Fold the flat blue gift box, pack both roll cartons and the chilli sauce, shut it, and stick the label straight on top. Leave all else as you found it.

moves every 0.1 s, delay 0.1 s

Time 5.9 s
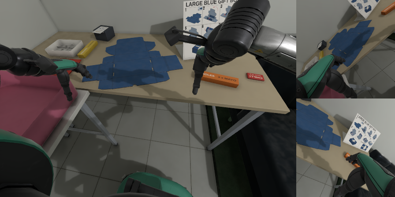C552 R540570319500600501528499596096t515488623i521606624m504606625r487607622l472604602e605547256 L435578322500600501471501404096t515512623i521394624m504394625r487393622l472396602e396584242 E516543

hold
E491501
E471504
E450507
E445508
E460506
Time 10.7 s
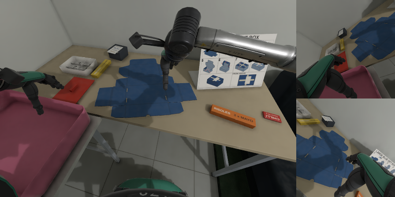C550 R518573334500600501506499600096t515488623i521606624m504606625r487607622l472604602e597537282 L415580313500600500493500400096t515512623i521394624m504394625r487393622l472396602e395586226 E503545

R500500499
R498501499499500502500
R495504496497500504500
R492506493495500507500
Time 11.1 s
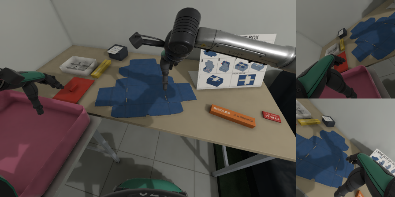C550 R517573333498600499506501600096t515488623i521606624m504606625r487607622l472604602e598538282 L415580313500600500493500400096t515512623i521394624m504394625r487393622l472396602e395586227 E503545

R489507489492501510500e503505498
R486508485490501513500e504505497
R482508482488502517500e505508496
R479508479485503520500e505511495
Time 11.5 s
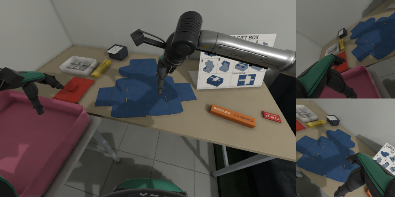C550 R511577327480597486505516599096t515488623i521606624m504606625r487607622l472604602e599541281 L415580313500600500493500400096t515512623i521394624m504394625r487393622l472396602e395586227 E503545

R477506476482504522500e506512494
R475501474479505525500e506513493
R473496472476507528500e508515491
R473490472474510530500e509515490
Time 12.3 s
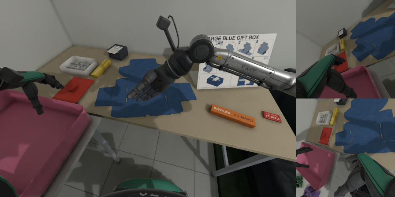C550 R488565305415525453488578561096t515488623i521606624m504606625r487607622l472604602e605553273 L415580313500600500493500400096t515512623i521394624m504394625r487393622l472396602e395586227 E503545

R493456501457520535500e511517482
R501451513454521536500e510518482
R510448525451523537500e509518481
R522451537447524538500e509518480
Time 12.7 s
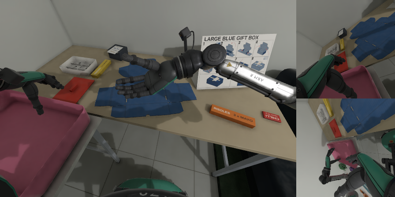C550 R487543311411457487456589513096t515488623i521606624m504606625r487607622l472604602e609559266 L415580313500600500493500400096t515512623i521394624m504394625r487393622l472396602e395586227 E503545

R534459547444524539500e508518478
R546474554442524539500e508517477
R554491556441523539500e508516476
R560510554440522539500
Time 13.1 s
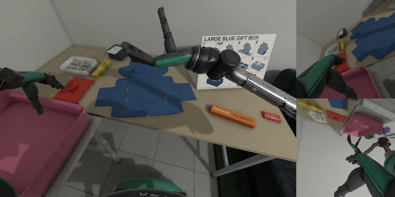C550 R505530334450437560414545476096t515488623i521606624m504606625r487607622l472604602e613565257 L415580313500600500493500400096t515512623i521394624m504394625r487393622l472396602e395586227 E503545

R563528549439522538500
R562545539439522537500
R559559526440521537500e506510475
R554569511440521536500e505511474
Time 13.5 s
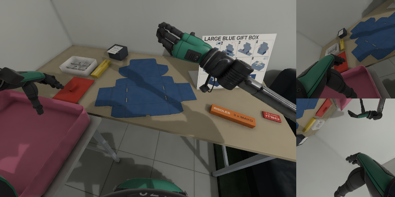C550 R532548353495498600403478494096t515488623i521606624m504606625r487607622l472604602e617568247 L415580313500600500493500400096t515512623i521394624m504394625r487393622l472396602e395586227 E503545

R548573497441522534500e504509476
R542564486446524530500e503508479
R539545483457526525500e498512484
R539526484467528520500e494516488
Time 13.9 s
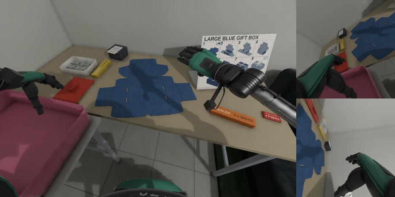C550 R551576349509567573426455550096t515488623i521606624m504606625r487607622l472604602e618572239 L415580313500600500493500400096t515512623i521394624m504394625r487393622l472396602e395586227 E503545

R540517483473529516500e491517490
R540514479476529514500e491516490
R539514475477529513500e491515489
R538514472478528512500e491514490
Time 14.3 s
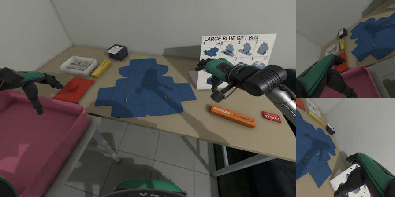C550 R567584339513591540464467587096t515488623i521606624m504606625r487607622l472604602e615578234 L415580313500600500493500400096t515512623i521394624m504394625r487393622l472396602e395586227 E503545

R536512470480527511500e492513490
R533512468481527510500e493512489
R530511467483526509500e493510490
R527509467484524508500e494508490
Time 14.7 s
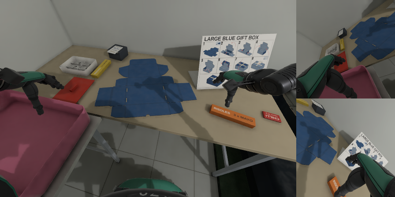C550 R581590325506599510503489599096t515488623i521606624m504606625r487607622l472604602e612583228 L415580313500600500493500400096t515512623i521394624m504394625r487393622l472396602e395586227 E503545

R524509467485521507500e495507491
R520507469487519505500e495506492
R517506472488517504500
R514504476490515504500
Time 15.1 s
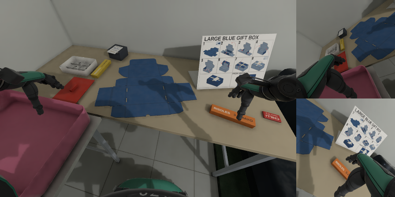C550 R589594312497600491530509595096t515488623i521606624m504606625r487607622l472604602e610586224 L415580313500600500493500400096t515512623i521394624m504394625r487393622l472396602e395586227 E503545

R512503480492513503500
R509502483493510502500
R506501487495507501500
R504501492497504500500
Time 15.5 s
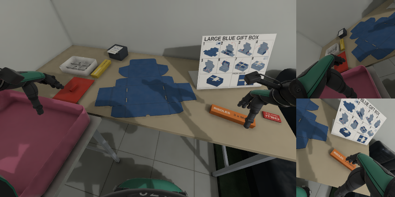C550 R593595304491598483543519588096t515488623i521606624m504606625r487607622l472604602e609587222 L415580313500600500493500400096t515512623i521394624m504394625r487393622l472396602e395586227 E503545

R502501497498502500500
hold
hold
hold
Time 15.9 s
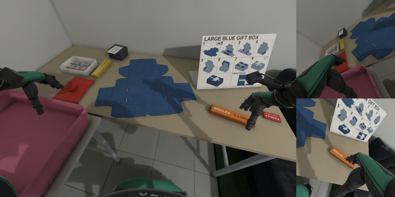C550 R593595304490598481545521587096t515488623i521606624m504606625r487607622l472604602e609587222 L415580313500600500493500400096t515512623i521394624m504394625r487393622l472396602e395586227 E503545

R498527496e501498480
R497554493e497501465
R497565493e491505464
R500559498e488507476
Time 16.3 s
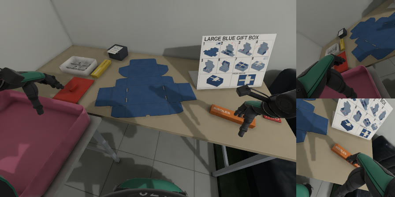C550 R592612302490598481545521587096t515488623i521606624m504606625r487607622l472604602e608587212 L415580313500600500493500400096t515512623i521394624m504394625r487393622l472396602e395586227 E503545

R504543509e493505493
R509526519
R513511526
R515503528
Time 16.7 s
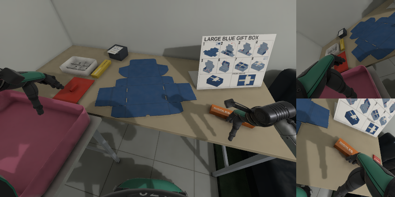C550 R595625309490598481545521587096t515488623i521606624m504606625r487607622l472604602e606589214 L415580313500600500493500400096t515512623i521394624m504394625r487393622l472396602e395586227 E503545

R515500528
R515500528
R515500528m500501500
R514500527
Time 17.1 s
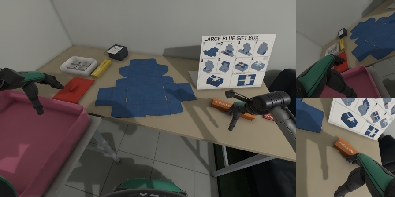C550 R602625320490598481545521587096t515488623i521606624m504606625r487607622l472604602e607589225 L415580313500600500493500400096t515512623i521394624m504394625r487393622l472396602e395586227 E503545

R508500517
R503500506
hold
hold
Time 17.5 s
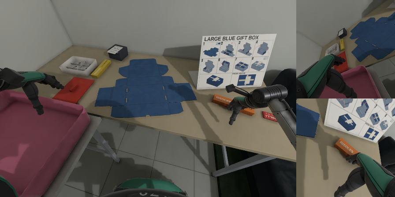C550 R604625325490598481545521587096t515488623i521606624m504606625r487607622l472604602e606589229 L415580313500600500493500400096t515512623i521394624m504394625r487393622l472396602e395586227 E503545

R488477497 L509501520499499500500
R475459497501498500500 L519502540498498500500
R462462509502493500500 L522505550497498500500
R453479524501488500500 L522508549497498500500e498484547
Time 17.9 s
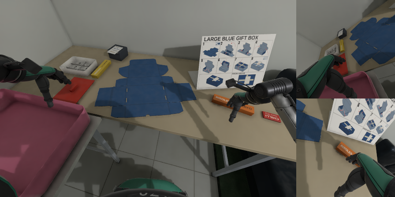C550 R595613325491598483541519589096t515488623i521606624m504606625r487607622l472604602e606588232 L421581326500600497495497400096t515512623i521394624m504394625r487393622l472396602e390580239 E503545

R449490534501485500500 L522511548498498500500e508493546
R449494538502484500500 L522515547498498500500e516499543
R450497539503484500500 L522521545498498499500
R451497541503484500500 L521524543499498499500
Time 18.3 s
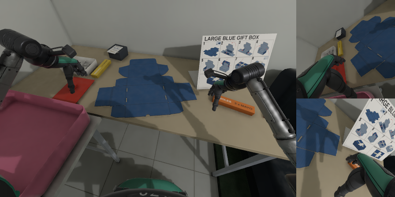C550 R574610340496598483521517596096t515488623i521606624m504606625r487607622l472604602e598588249 L430587345500600492498492400096t515512623i521394624m504394625r487393622l472396602e396578257 E503545

R455500545503485500500 L520530541499498500500
R460502549503486500500 L519533539499499500500
R468505554503487500500 L518537536499499500500
R475507557503488501500 L517539534499499500500
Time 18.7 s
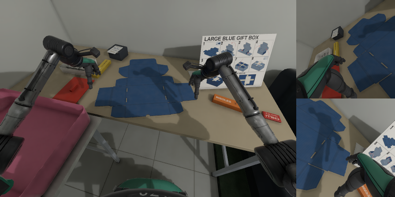C550 R558611360500599485501515599096t515488623i521606624m504606625r487607622l472604602e586584266 L437600361500599490500490401096t515512623i521394624m504394625r487393622l472396602e406580268 E503545

R482508557503489501500 L516539531499498500500
R487509554503490500500 L515536529
R492506537503494500500 L511525520500499500500
R497503516
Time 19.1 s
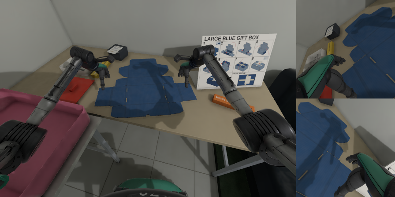C550 R552614380502599487488513598096t515488623i521606624m504606625r487607622l472604602e574573281 L443614372500599487502487401096t515512623i521394624m504394625r487393622l472396602e416581275 E503545

hold
R501499499501500500500
L500500499
hold
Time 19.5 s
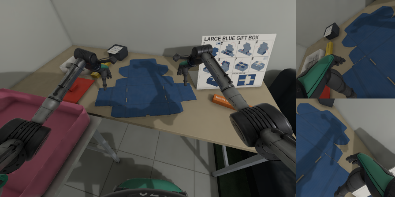C550 R552614382502599488488512599096t515488623i521606624m504606625r487607622l472604602e573572282 L443614373500599488502488401096t515512623i521394624m504394625r487393622l472396602e416581275 E503545

hold
hold
R500514500 L500513501
R500527500 L499527501
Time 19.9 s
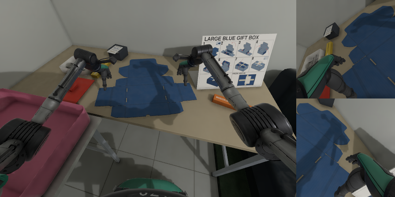C550 R552616382501599488488512599096t515488623i521606624m504606625r487607622l472604602e573573281 L443616373500599488502488401096t515512623i521394624m504394625r487393622l472396602e417581275 E503545

R499533501500499500500 L499534501
R500528502 L500529502
R500521501 L500521501
R500514499 L500514500
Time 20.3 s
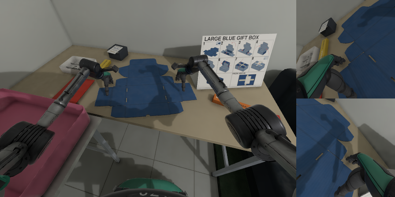C550 R552627382501599488487512598096t515488623i521606624m504606625r487607622l472604602e570574281 L443628373500599488502488401096t515512623i521394624m504394625r487393622l472396602e419584273 E503545

R500509498 L500507499
L500507499
hold
hold
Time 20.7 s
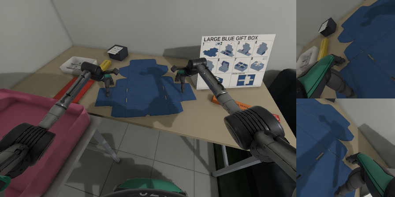C550 R552628383501600491487509599096t515488623i521606624m503606625r487607622l472604602e570575281 L443629374500599490502490401096t515512623i521394624m504393625r487393622l472396602e419584274 E503545

R499505494 L499504497
R497503487m501501501 L498502492m500500501
R493502477 L496501485
R492502467 L494501479
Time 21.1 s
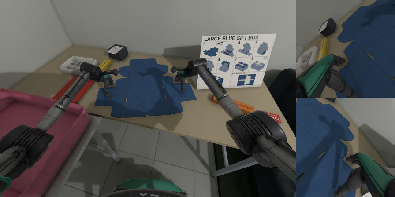C550 R550628378502600491487509599096t515488623i521606624m503611624r487607622l472604602e573579276 L442629371500599490502490401096t515512623i521394624m504390624r487393622l472396602e416585270 E503545

R495502462497501500500m502495502 L494501476m500505502
R501502462497503500500m501494501 L494501476
R508502464497505500500m501493501 L498502479498501500500m500505502
R514503465498507500500m500493501e522512472 L503502482498503500500m499505501
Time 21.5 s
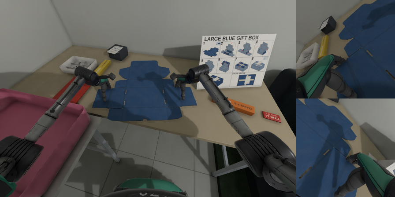C550 R550628364501600490491510599096t515488623i521606624m505608625r487607622l472604602e581588265 L440629362500599490502490401096t515512623i521394624m504392626r487393622l472396602e411587263 E503545

R517503465498508500500 L511502485498505500500m499505501
R518503464497508500500m499494502 L518502488498507500500m500506501
R518503465497507500500 L523502491498509499500
R518503465497507500500m498495501 L524502492498509499500
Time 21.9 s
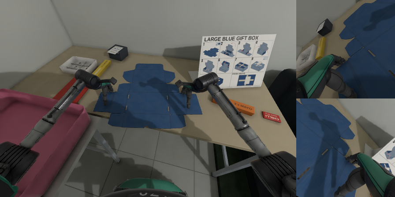C550 R557628350500600491501509600096t515488623i521606624m506606625r487607622l472604602e589592253 L446629358499599489493489401096t515512623i521394624m503395626r487393622l472396602e411588261 E503545

R517504465497508500500 L524502492498510500500m501502500
R517504464497508500500m498496501 L524502492498510500500
R517503464497508500500 L524502492499509500500
R518503465497508500500 L523502492499509500500m502500500
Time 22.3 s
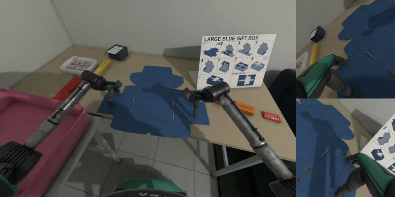C550 R563628336499600490511510599096t515488623i521606624m504606625r487607622l472604602e596594240 L455629355497599489480489403096t515512623i521394624m503397626r487393622l472396602e412589262 E503545

R516503468498507500500m498497501 L522502492499509500500m502499500
R513501474498506500500 L519500495498508499500
R505492495497504500500 L509491508m501498500
R497484515m499498501 L498482521499502500500
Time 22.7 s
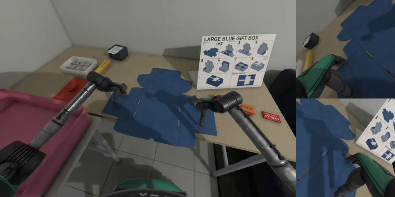C550 R568627327498599490519510598096t515488623i521606624m503603626r487607622l472604602e600593232 L462628354497599489471488405096t515512623i521394624m505395625r487393622l472396602e414589264 E503545

R494485519m501501500 L495484520
Rm501503499 Lm499499500
hold
Rm501502499 L500498498
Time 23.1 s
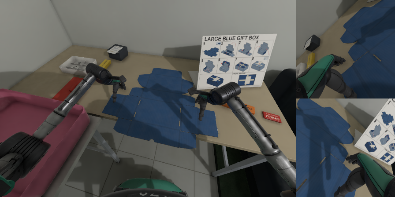C550 R566623332498599488519512597096t515488623i521606624m503605626r487607622l472604602e598593238 L461624358496599488470488405096t515512623i521394624m504394625r487393622l472396602e416587267 E503545

hold
hold
R500500501 L499501501
R500500501
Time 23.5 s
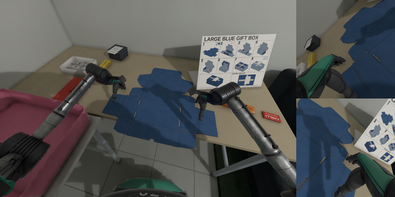C550 R566623332498599488519512597096t515488623i521606624m504606625r487607622l472604602e598593238 L460624359496599488470488405096t515512623i521394624m504394625r487393622l472396602e416587267 E503545

hold
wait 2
B500500499
B499501492
L500500500 B496502478
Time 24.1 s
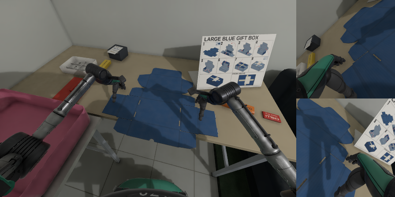C550 R566623332498599488519512597096t515488623i521606624m504606625r487607622l472604602e598593237 L460624359496599488470488405096t515512623i521394624m504394625r487393622l472396602e416587268 E503545

B493503462
B491503448
B489504437
B488505429
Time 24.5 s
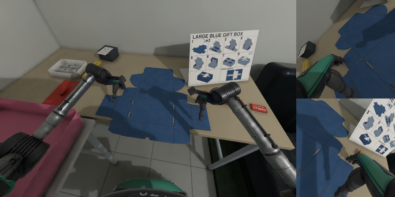C550 R567623332498599488519512597096t515488623i521606624m504606625r487607622l472604602e598593235 L460624359496599488470488405096t515512623i521394624m504394625r487393622l472396602e417587269 E503545

B488506425
B488506426
B488506432
B490505441
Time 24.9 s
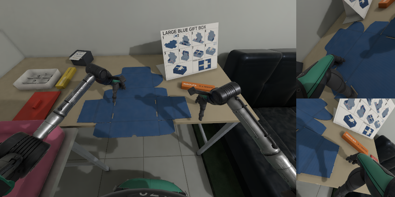C550 R566623332497599488519512597096t515488623i521606624m504606625r487607622l472604602e598593235 L460624359496599488470488405096t515512623i521394624m504394625r487393622l472396602e416587269 E503545

B492503454
B495502469
B497501485
hold
